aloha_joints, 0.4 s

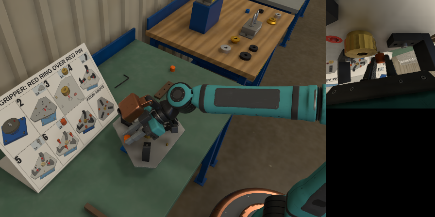R joints -34 -10 120 54 39 -75, 505 431 94, 21 76 -62, -96 27 0, 23. Base. Camera 4 715 832, 54 -45 -72, -57 -82 8
[-0.585, -0.170, 2.099, 0.947, 0.682, -1.316, 0.21, 0.000, 0.000, 0.000]

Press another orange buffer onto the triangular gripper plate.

[-0.587, -0.168, 2.102, 0.944, 0.678, -1.318, 0.00, 0.000, 0.000, 0.000]
